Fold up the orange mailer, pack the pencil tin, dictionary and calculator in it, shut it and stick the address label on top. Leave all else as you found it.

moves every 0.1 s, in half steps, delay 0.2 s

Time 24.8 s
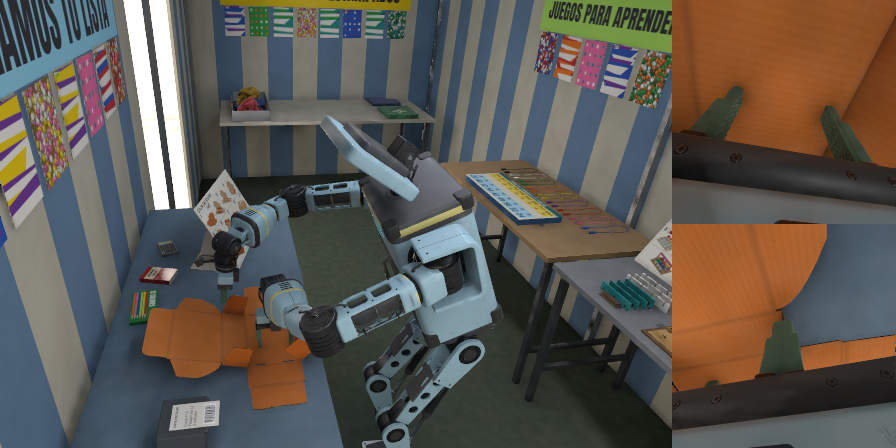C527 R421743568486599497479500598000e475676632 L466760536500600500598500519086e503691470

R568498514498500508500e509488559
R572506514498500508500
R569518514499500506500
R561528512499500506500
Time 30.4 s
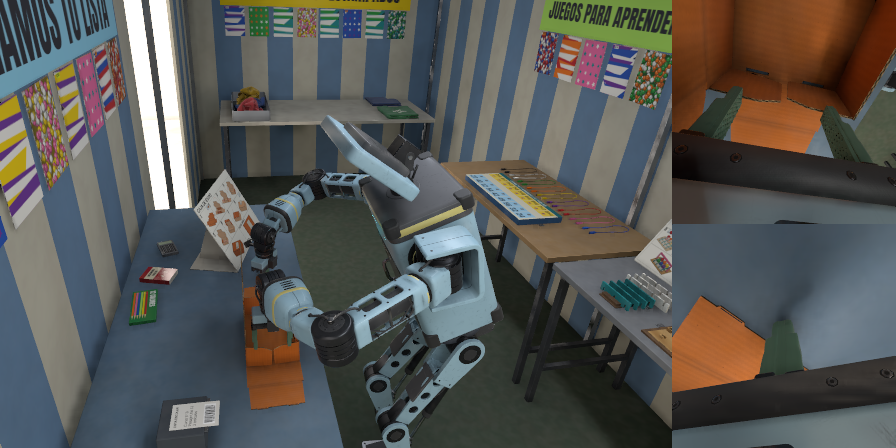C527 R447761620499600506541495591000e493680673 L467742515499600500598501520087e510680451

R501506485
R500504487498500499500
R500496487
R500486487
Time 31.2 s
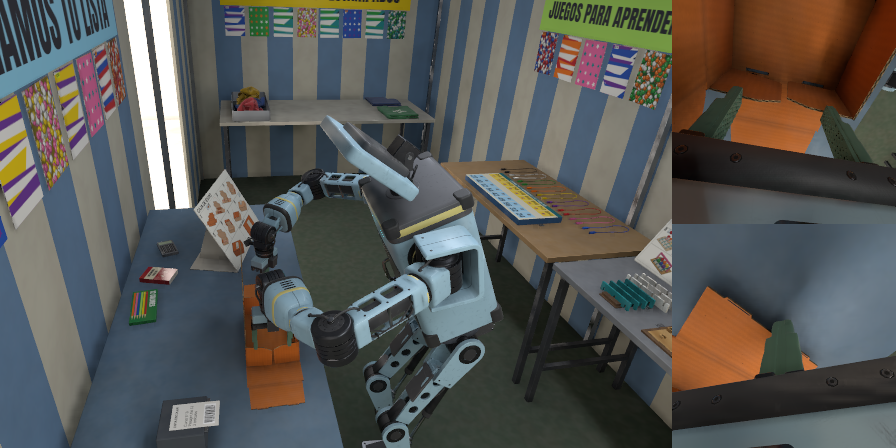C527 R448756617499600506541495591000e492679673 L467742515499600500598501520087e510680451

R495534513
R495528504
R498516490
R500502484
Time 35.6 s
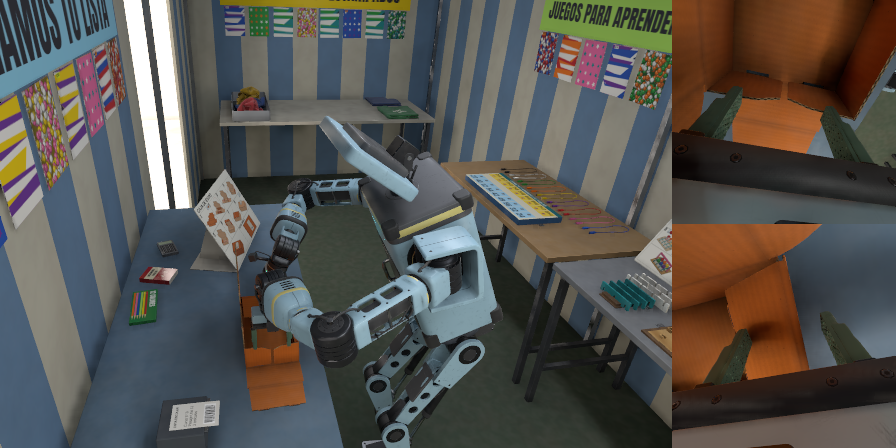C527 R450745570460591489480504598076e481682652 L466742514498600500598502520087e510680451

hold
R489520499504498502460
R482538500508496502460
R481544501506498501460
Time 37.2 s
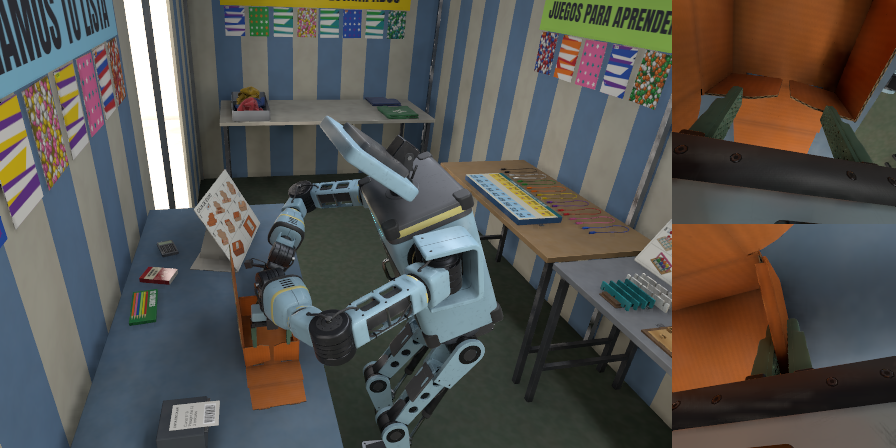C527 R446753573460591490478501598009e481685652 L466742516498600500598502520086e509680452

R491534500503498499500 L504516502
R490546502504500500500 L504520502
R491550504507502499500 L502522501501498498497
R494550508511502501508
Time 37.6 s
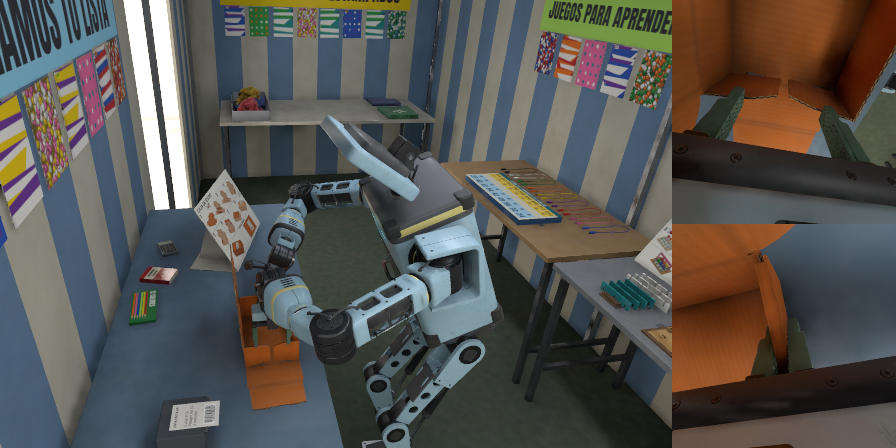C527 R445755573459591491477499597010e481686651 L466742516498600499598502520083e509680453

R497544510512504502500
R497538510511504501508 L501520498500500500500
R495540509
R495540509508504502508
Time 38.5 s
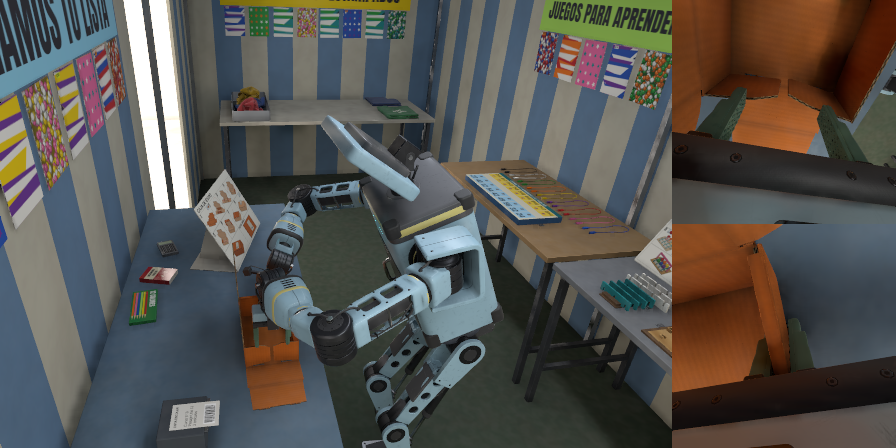C527 R445759573461592494477496597011e481687649 L466742516498600500598502520079e509680452

hold
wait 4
R495530504503504504490 L501488489499486497460
R495522502498504504500 L503460477498470495460e508474481
R495520502 L506460460499464497460
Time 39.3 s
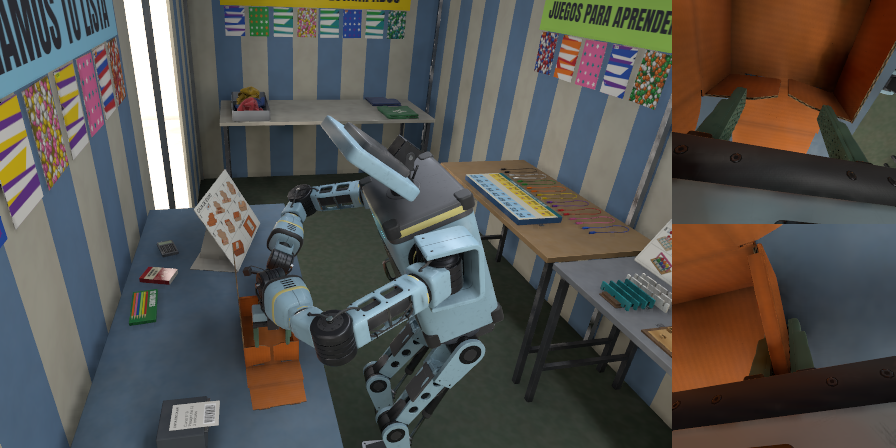C527 R445759573461592494477496597012e481687649 L466742516498600500598502520079e509680452

L513484450498464499460
L518504441497464501460
L516508440497466501466
L514510440498466499500
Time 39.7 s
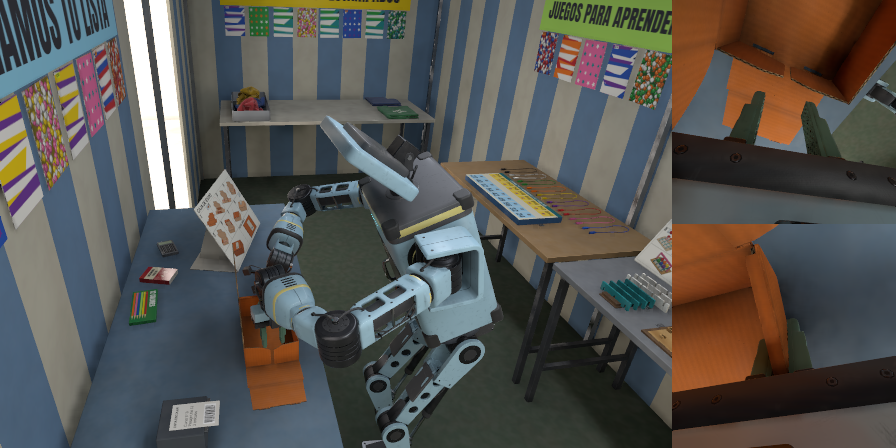C527 R445759573462592492478499597009e481687649 L468736509500600499590500543034e513677446

L516510440498464499500
L516510440498464499500
L516510440497466501500e539494466
L517512439497466501500e540492467
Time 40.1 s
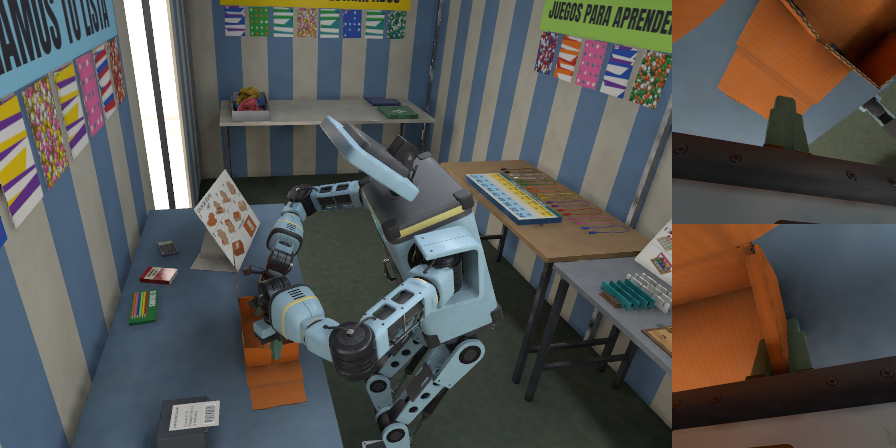C527 R445759573462592492478499597009e481687650 L473737494500600498574502568000e523677436

L517512439498464499500
L517518439498464499500
L516528440498466499500
L514552448498474499500
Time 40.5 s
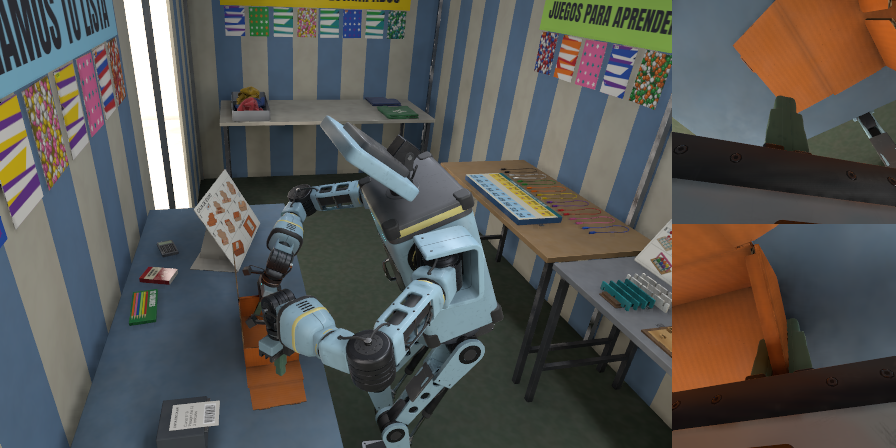C527 R445759573462592492478499597009e481687650 L476739481500600496553503585000e532676429

L512576461498482499500
L505578478498490499500
L499564493
L497548501
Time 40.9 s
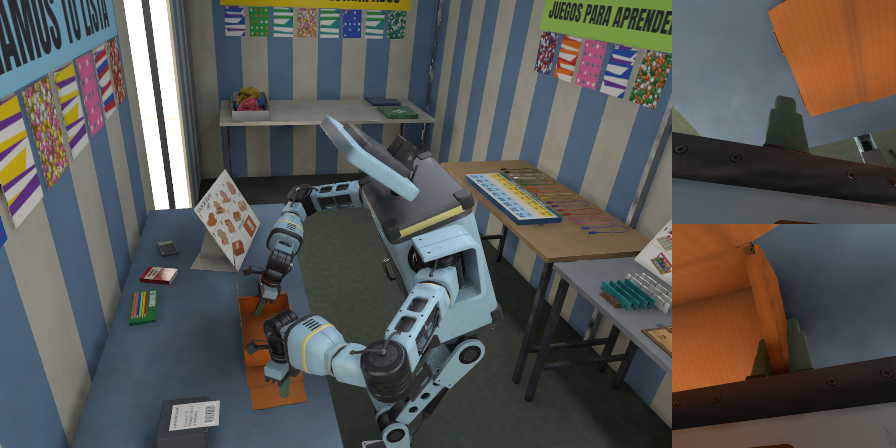C527 R445759573462592492478499597009e481687650 L480752471501600495538504593000e537681427

L499536502e495508504
L499520502
hold
hold
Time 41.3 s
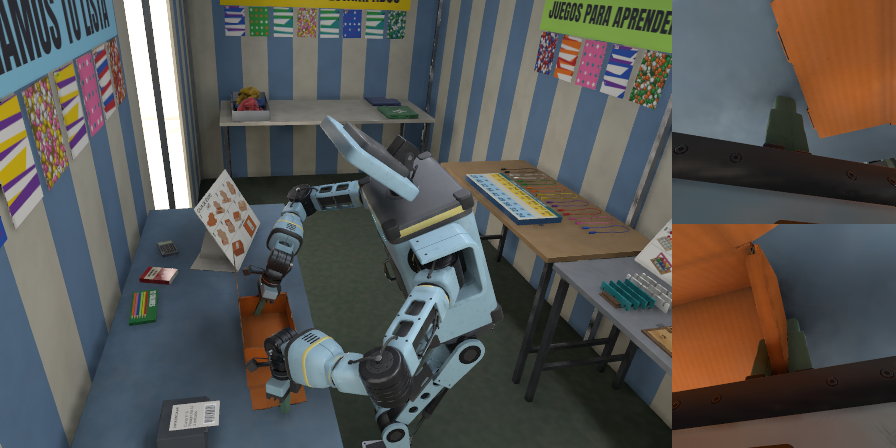C527 R445759573462592492478499597009e481687650 L480761471502600495537504593000e536684428

L494504511
L492504519
L493504521
L493504517
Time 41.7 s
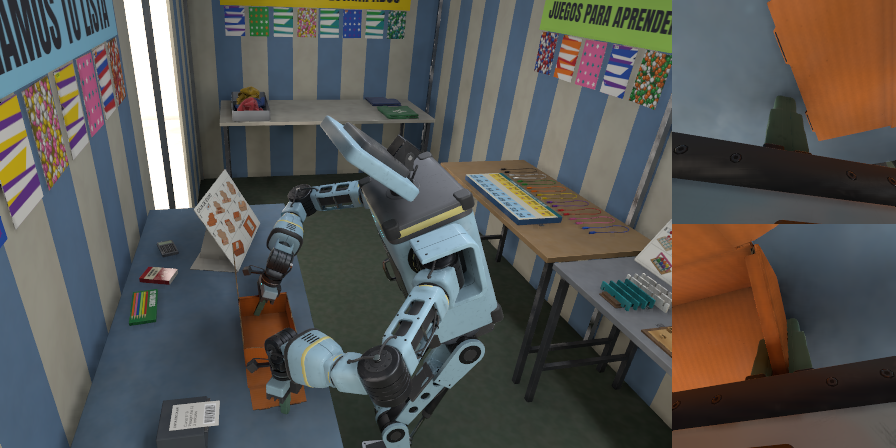C527 R445759573462592492478499597009e481687650 L479761472501600495537504593000e536684428

L495502513
R494520503 L495500513
L495492513502502501500
L495482513
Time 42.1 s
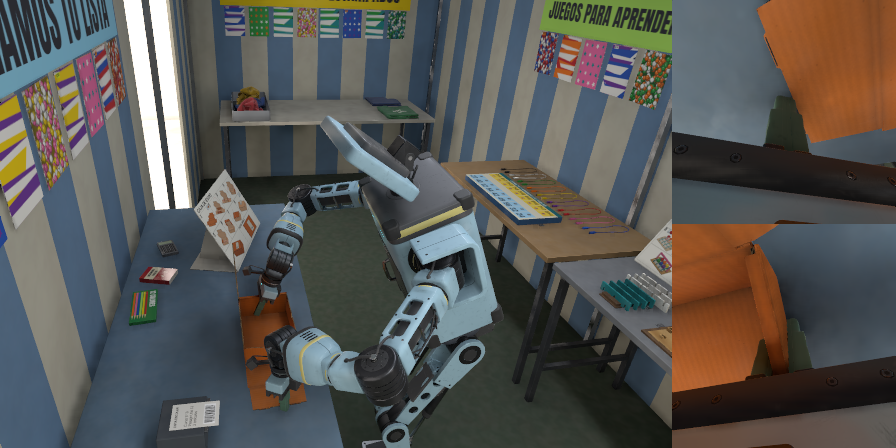C527 R445759573462592492478499597009e481687650 L479761473502600494537505593000e534684429

L494470515
L494466515
L497490501
L501522485
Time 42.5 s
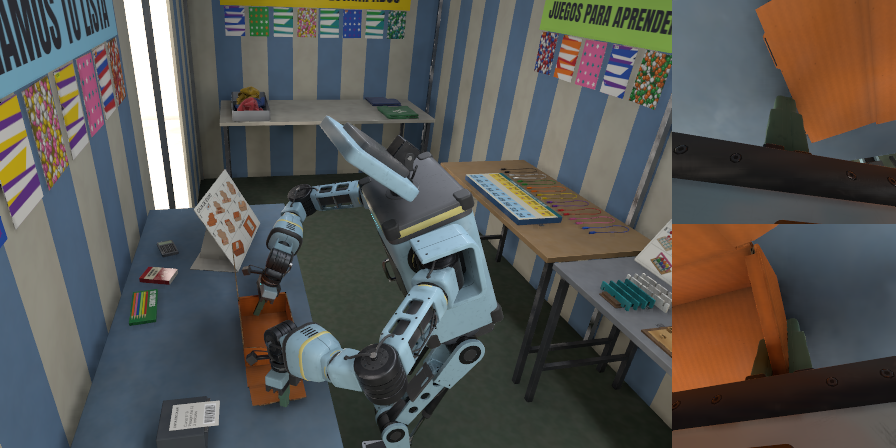C527 R445759573462592492477499597009e481687650 L479755475501600493537506593000e534683429

L503534486
L499526493
L496514507
L494504515
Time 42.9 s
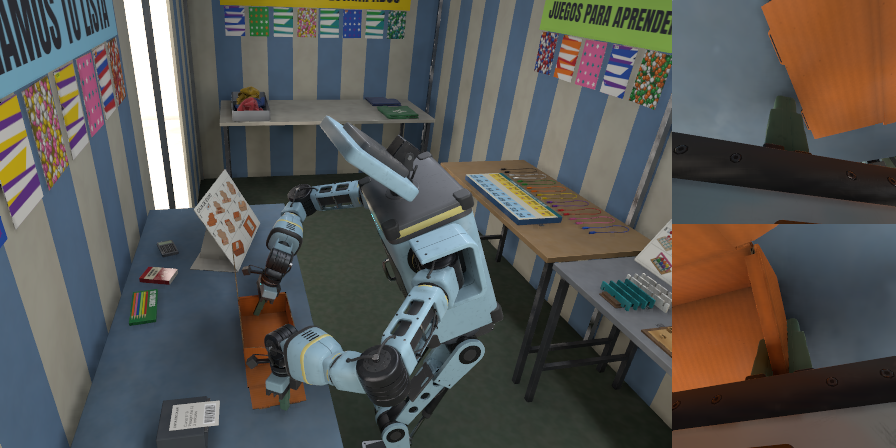C527 R445759573462592492477499597009e481687650 L479759473501600495537505593000e535684428

L495490513
L495476513504500500500
L493468517516500504500
L494466520528500506500
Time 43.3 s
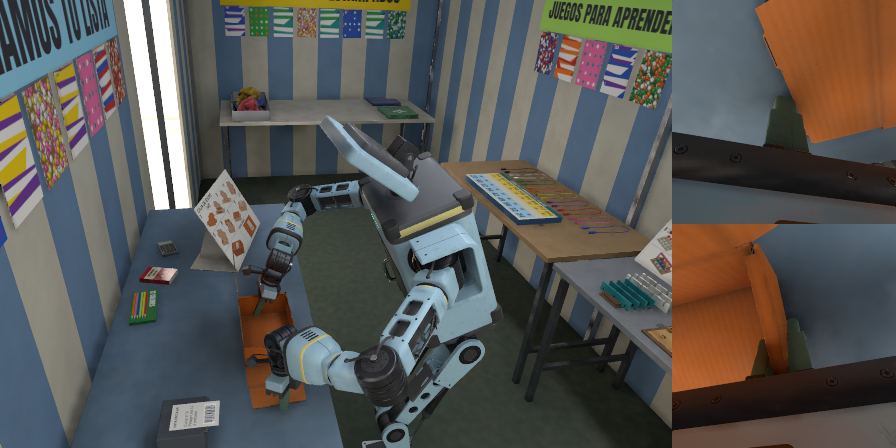C527 R445759573462592492477499597009e481687650 L479759474501600494537505593000e535685429

L493472521536500508500e537486477
L492480523540502510500e538490480
L492488528540502510500
L492496532540500510500
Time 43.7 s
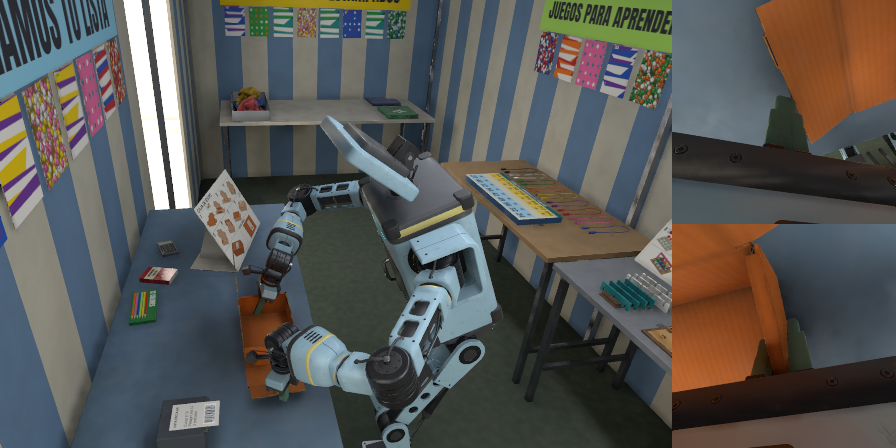C527 R445759573462592492477499597009e481687650 L478752476496598517537486592000e542681425

L491504538540500510500
L489506542538500509500
L487488541528494503500
L488468544514488496500
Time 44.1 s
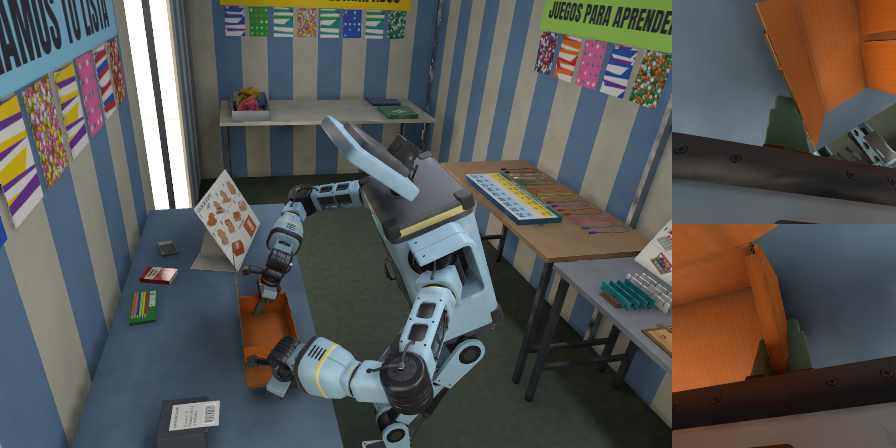C527 R445759573462592492477499597009e481687650 L477752482491591540539466586000e547683423

L489454546499480488500
L491452543491476484500
L494470528492484489500
hold
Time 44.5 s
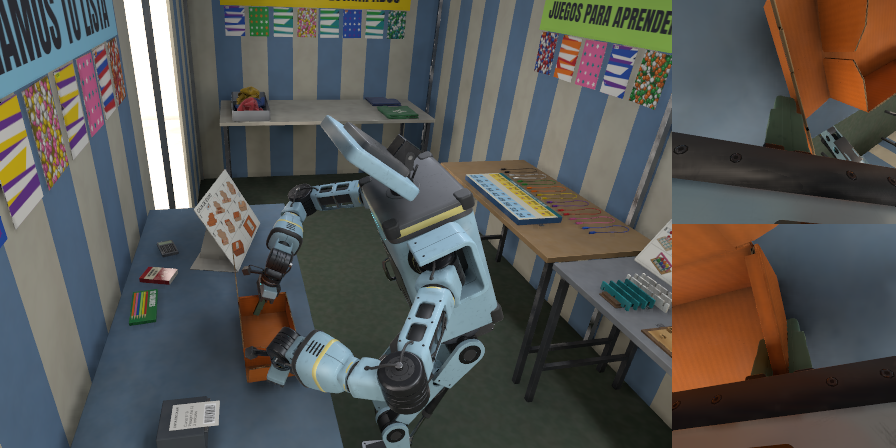C527 R445759573462592492477499597009e481687650 L475743491490589544525459588000e543682424

hold
hold
L490498510495486502540
L479494518489472503540e481492506
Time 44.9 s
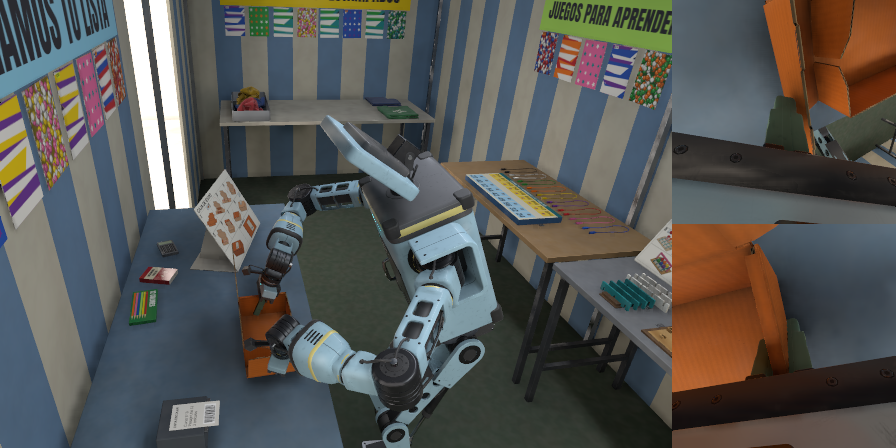C527 R445759573462592492477499597009e481687650 L475741493490590543522460589000e542682425

L473492529488468505540e471492512
L473490538489468508540
L472490548490466510540
L471494555492466511531
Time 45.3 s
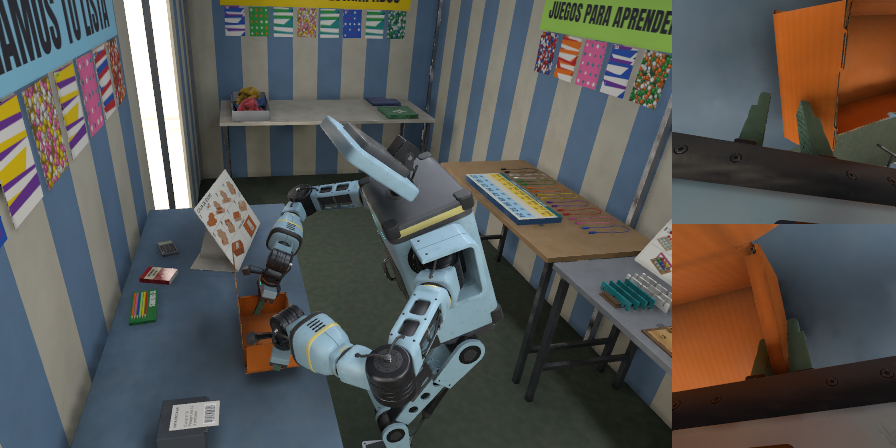C527 R445759573462592492478499598009e481687650 L471740498478592532504468595045e537681427

L472500557491470513500
L473506556487474516500
L472514553481480515500
L471520546473486513500e431514565
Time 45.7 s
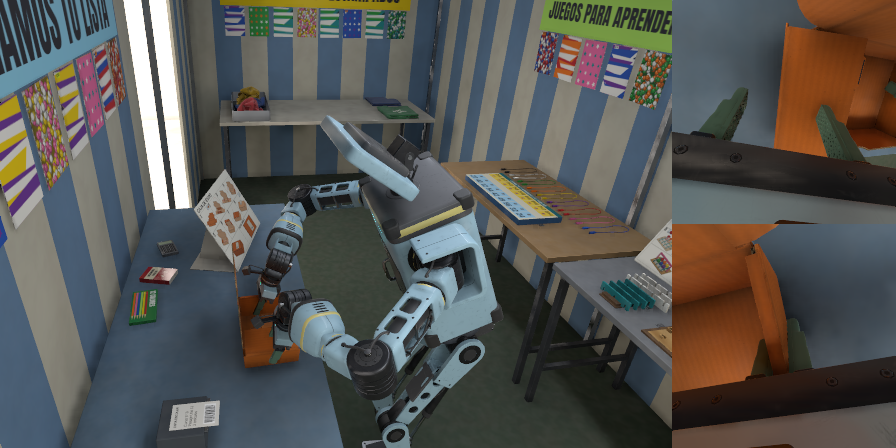C527 R445759573462592492478499598009e481687650 L467739509465591521487473595076e530684432

L473528529468490505500e434506569
L477530513468492496500
L485522503480494496500
L494510499
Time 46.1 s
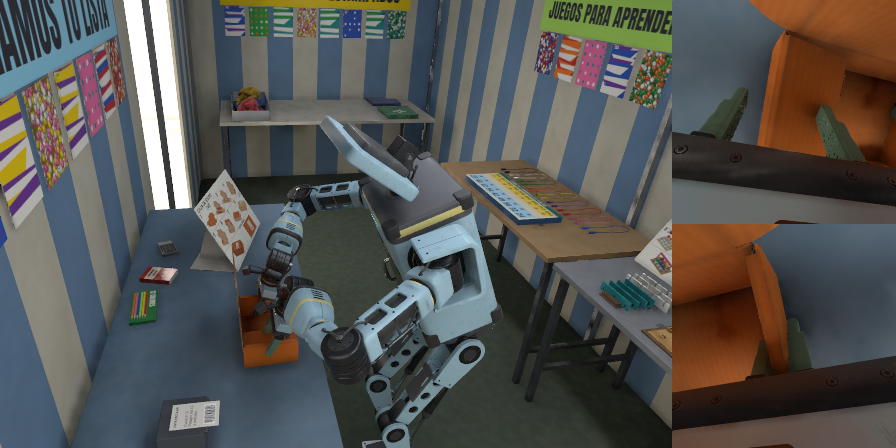C527 R445759573462592492478499598009e481687650 L461743518459591497478493597076e514687449

hold
hold
hold
L493520496496502498460
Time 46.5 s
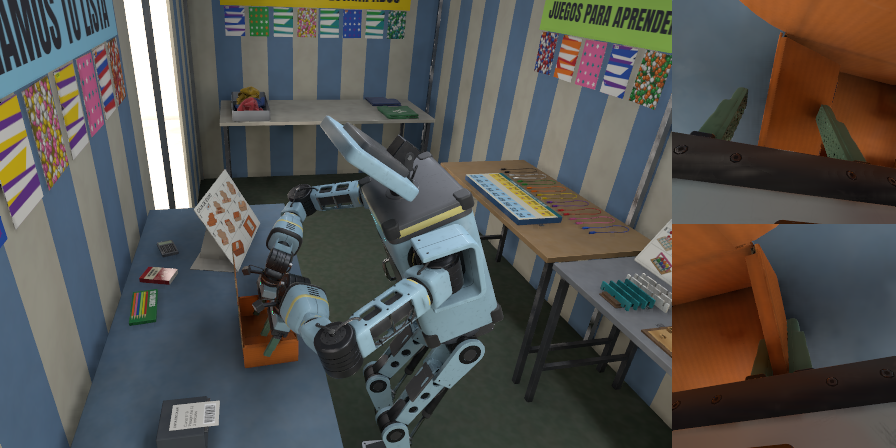C527 R445759573462592492478499598009e481687650 L460744518459591494477496597076e513687450

L488538493492502498460
L487544491495500497460
L490540490498500499460
L494528486498500499460
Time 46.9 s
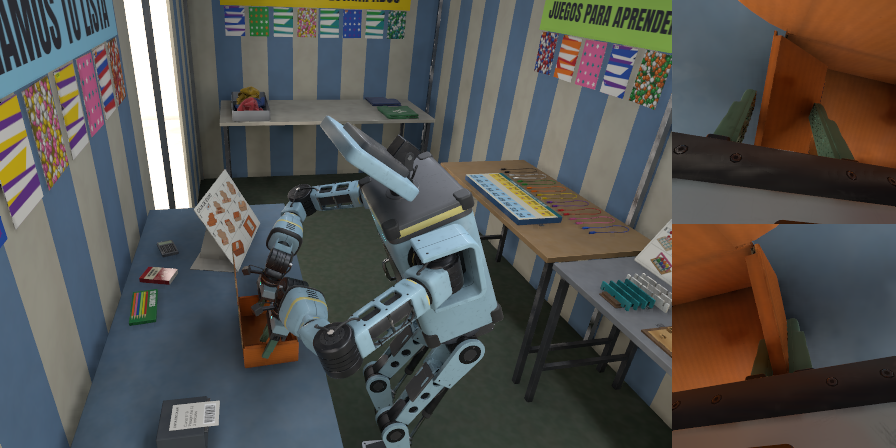C527 R445759573462592492478499598009e481687650 L459750517460591492478500598045e512690452

L498516487500500500469
L497510496
L497506501
L498502499
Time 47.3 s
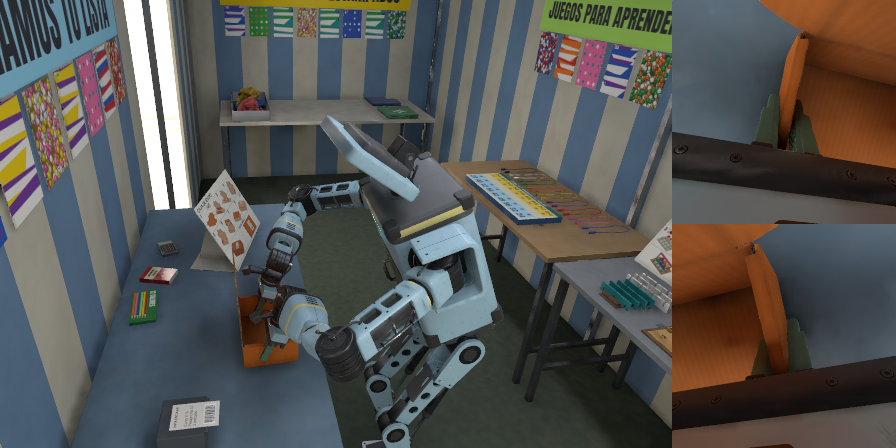C527 R445759573462592492478499598009e481687650 L459753514460591491477500597011e514691451

L498500499
hold
hold
hold
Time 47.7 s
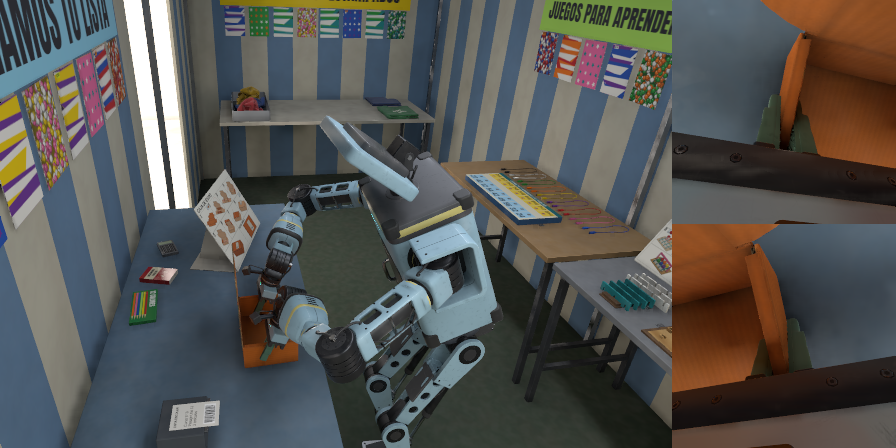C527 R445759573462592492478499598009e481687650 L459753514460591491478500597009e514691450

L496498500
hold
L496498500
hold
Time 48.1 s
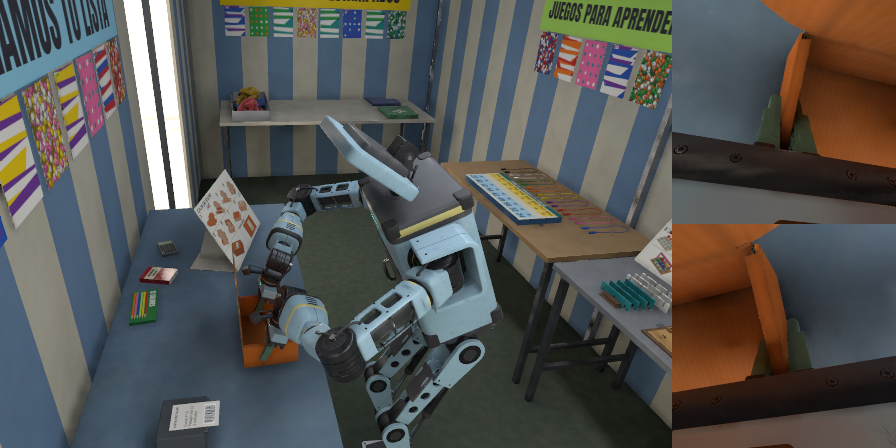C527 R444759573462592492478499598009e481687650 L459753514460591491478500597009e514691451

hold
L497512501500500500508
L497526501
L499536497496498498508e497510510
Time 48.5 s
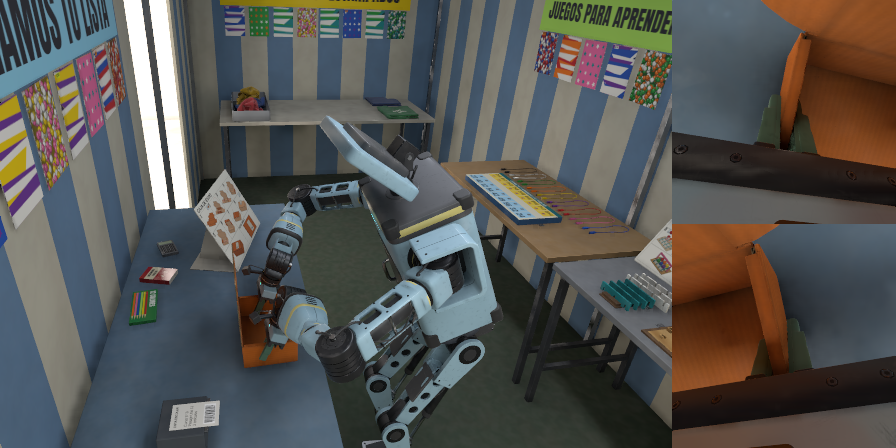C527 R444759573462592493478499598009e481687650 L458753514460591491478500598010e514691451

L501542494493498496500
L502540492491498495500
L503538490489496494508
L502538492490498497500
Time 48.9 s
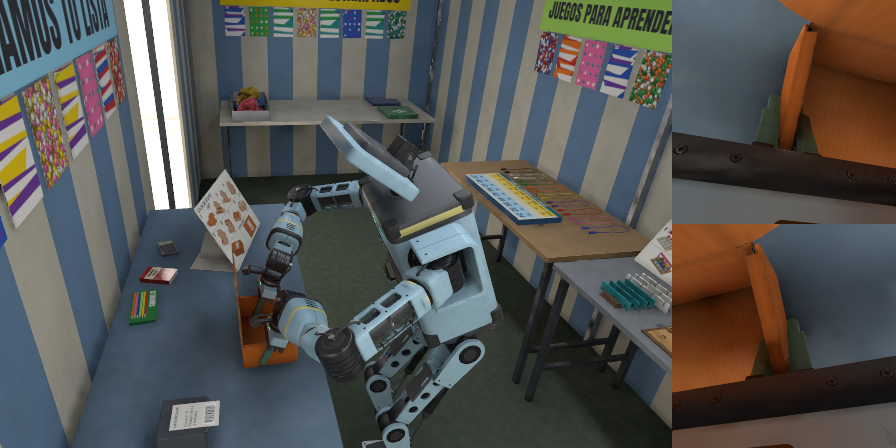C527 R444759573462592493478499598009e481687650 L458757514460591489477502597011e514692452

L502538492492498498508
L501536494
hold
hold
